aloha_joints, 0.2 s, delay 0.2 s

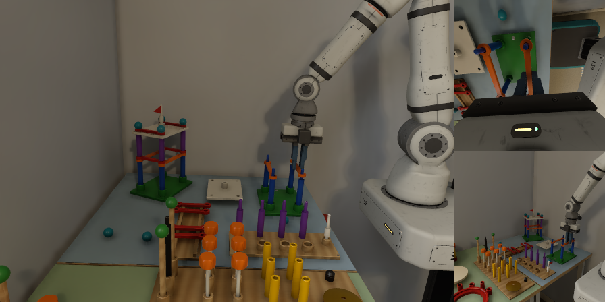R joints 12 5 139 0 35 77, 375 -66 118, 0 0 -100, -100 -2 0, 11. Torso joints 404. Camera 585 856 433, 0 -96 -29, -100 -1 4
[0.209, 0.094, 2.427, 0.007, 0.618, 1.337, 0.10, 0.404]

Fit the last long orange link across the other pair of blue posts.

[0.209, 0.113, 2.436, 0.007, 0.590, 1.337, 0.00, 0.404]
